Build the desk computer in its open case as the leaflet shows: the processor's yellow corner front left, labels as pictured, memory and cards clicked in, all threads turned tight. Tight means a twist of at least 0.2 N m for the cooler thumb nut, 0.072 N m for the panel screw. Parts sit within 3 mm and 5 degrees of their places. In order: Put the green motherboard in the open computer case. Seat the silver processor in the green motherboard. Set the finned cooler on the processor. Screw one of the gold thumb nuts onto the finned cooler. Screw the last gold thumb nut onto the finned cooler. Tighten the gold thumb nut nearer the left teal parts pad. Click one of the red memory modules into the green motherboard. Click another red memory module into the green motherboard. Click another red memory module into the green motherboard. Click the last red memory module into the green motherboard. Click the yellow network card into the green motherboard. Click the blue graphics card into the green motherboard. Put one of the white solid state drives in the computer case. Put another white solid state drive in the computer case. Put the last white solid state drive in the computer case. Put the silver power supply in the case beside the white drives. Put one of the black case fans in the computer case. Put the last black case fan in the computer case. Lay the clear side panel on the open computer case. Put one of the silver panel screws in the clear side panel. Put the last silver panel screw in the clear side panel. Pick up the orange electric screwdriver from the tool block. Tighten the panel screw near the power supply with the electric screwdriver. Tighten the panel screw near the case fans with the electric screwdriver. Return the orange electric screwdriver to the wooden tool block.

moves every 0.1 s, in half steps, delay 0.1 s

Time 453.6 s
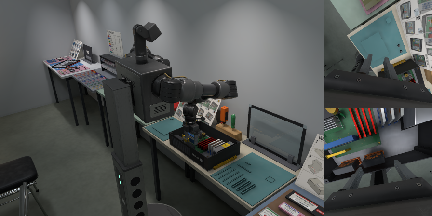C525 R531738619500600500549500413090e580645594 L493713724500600500599500484033e451616758

B506500446
R501500498 B506500440
L501498498 B507500433
B508499428
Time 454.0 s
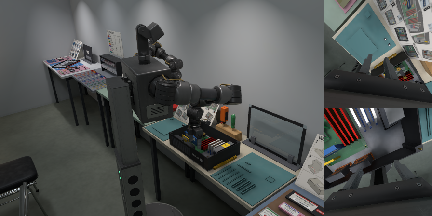C525 R536738606500600500532500405090e580645573 L518713716500600500594500466033e483616757

L502498497 B508499423
B508499423
R499500497 B509499421
B509499419
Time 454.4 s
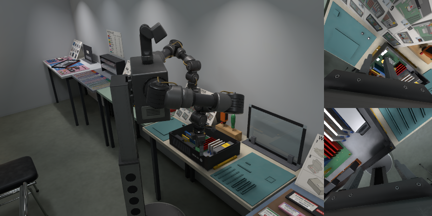C525 R539738588500600500509500400090e574645545 L548713699500600500583500445033e524616746

L500500500 B508499421
B508499422
B508499426
B507499430
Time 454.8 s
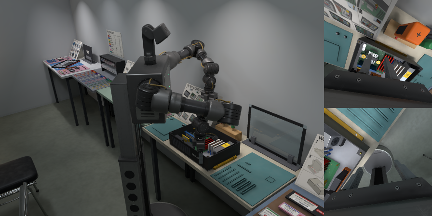C525 R538738569500600500485500401090e562645519 L573713675500600500568500427033e560616727

B506499437
B506499442
B506499451
L499500502 B505500459
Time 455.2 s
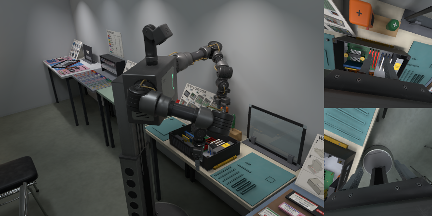C525 R534738557500600500469500405090e551645506 L585713656500600500555500417033e579616712

R501500503 B503500467
L498500503 B502500476
B501500486
L497498505
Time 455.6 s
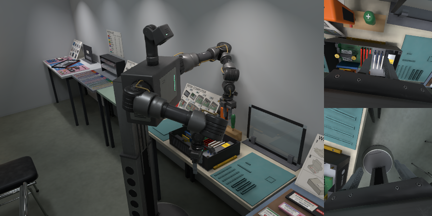C525 R531738551500600500461500408090e543645497 L591713645500600500548500412033e592616699

hold
hold
hold
hold
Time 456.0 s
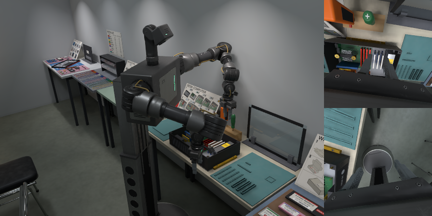C525 R531738551500600500460500408090e542645497 L591713645500600500547500412033e592616699

R494494479500506500500 L506496494500484500500
R489484455500514500500 L516494491500462500500
R481472417500526500500 L527488484500434500500
R475464390500536500500 L537484477502412501500
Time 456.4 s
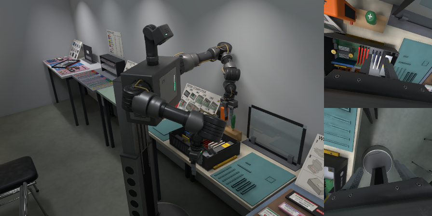C525 R529735543500600500452500412090e538642488 L594712644500600500567500426033e593615697

R470460372500542500500 L542482473502398501500e513488473
R470458369500542500500 L543482471502394501514e513488473
R468458371500542500500 L543482476500396500500e510490478
R468456375500542500500 L544482477500396500500e510490478
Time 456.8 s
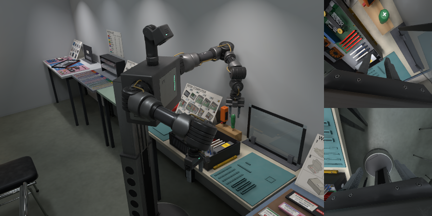C525 R523727516500600500428500430090e520632461 L603708638499600501600501490048e596613692

R469456374500542500500 L544482477500396500500e510490478
R470458372500542500500 L545482475500394500500e510492478
R472458373499542502500 L544482474500394500500
R472460380499540502500 L544482474500394500500
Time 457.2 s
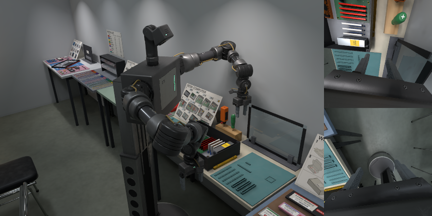C525 R518719493501600500413501451090e497625446 L612705634498600499585502553047e597612688

R477468405500532500500e395470471 L544482477500396500500e508502488
R483478436500522500500 L545482475498396499500e509486472
R492488468 L547484476500394500500e510478463
L547484476500394500500e510484463
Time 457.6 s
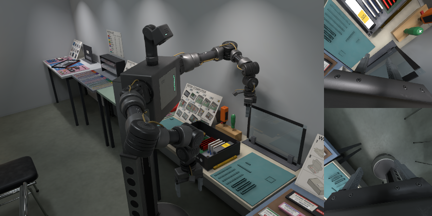C525 R514713475500600501404501470090e473618438 L622701628499600498517502598047e600610681

L547482473500394500500e509492468
L545482475498394499500e508486467
L545482475499394497500e508488462
L544482477499394497500e508492462
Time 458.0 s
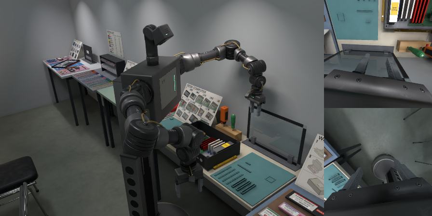C525 R514713475500600500405500470090e473618439 L631697623501600498446503584047e602607674

R500500500 L544482477500396500500e508488455
L544484477500398500500e508490452
L545486475499396497500e507492450
L545488475499394497500e507494447
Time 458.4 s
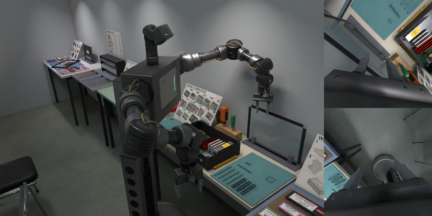C525 R514713475500600500405500470090e473618439 L639694619503600499406503534047e603606667

L547488476501392498500e506498441
L542490477501400498500e504498440
L531494482501422498500e502502453
L522494488501446498500e502504465
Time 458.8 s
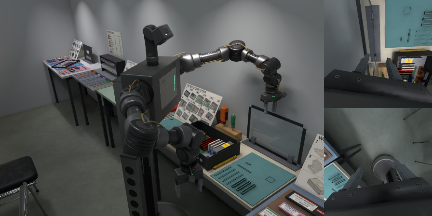C525 R514713475500600500405500470090e473618439 L649692614504600502409504458047e604605653

L512498496500472500500
hold
hold
hold
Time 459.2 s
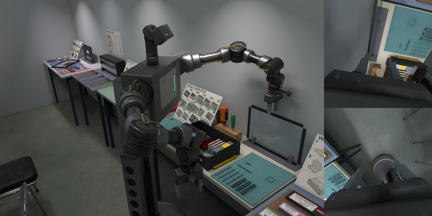C525 R514713475500600500405500470090e473618439 L651692613503600502415504447047e604606651

hold
L514504514500498500500
L526510527500496500500
L523524523
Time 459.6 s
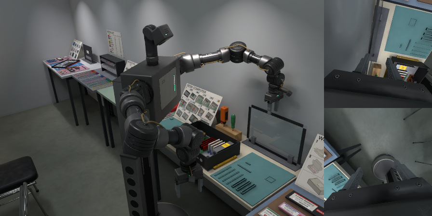C525 R514713475500600500405500470090e473618439 L653693616503600502416504446047e605607651

L512536511
L505550503
L502558501
L500554500
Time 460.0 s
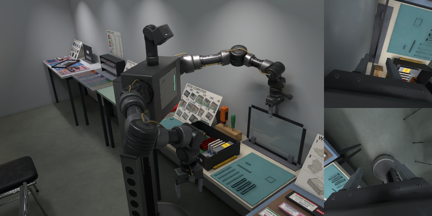C525 R514713475500600500405500470090e473618439 L655702617503600502416504446047e605614650

L500544500
L502530501
L502516501
hold
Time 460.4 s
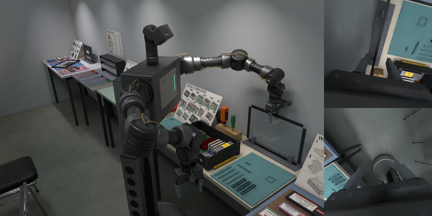C525 R514713475500600500405500470090e473618439 L655709617503600502416504446047e606618649

hold
L498500499498500499460
L500500500498500499460
L499500502500500500460
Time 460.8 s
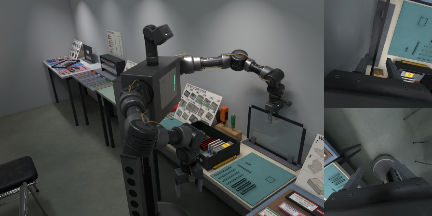C525 R514713475500600500405500470090e473618439 L655709617504600502416504446041e606618649

L500500500500500500466
L500500500
hold
L498500499
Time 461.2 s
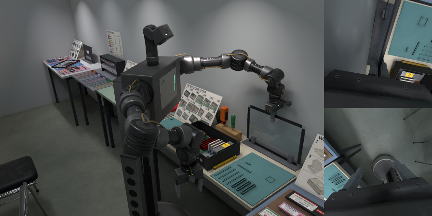C525 R514713475500600500405500470090e473618439 L655709617504600502416504446004e606618649

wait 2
L498488499
L498472499
L498446499
L495424497e496446507
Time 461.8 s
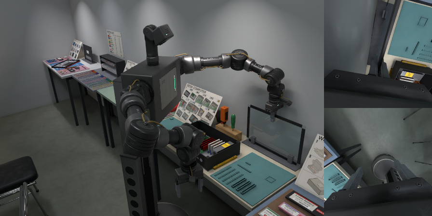C525 R514713475500600500405500470090e473618439 L655707617503600502416504446004e606615650

L493410496
L492408494
L487406494499500497500e490438508
L487402491503500495500e484426502
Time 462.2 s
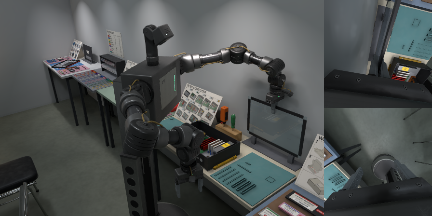C525 R514713475500600500405500470090e473618439 L654690616503600502416504446004e604603651

L483400489506500492500e478418500
L482396488506500492500e475420498
L477396487504500491500e472418496
L477396487504500491500e467418492
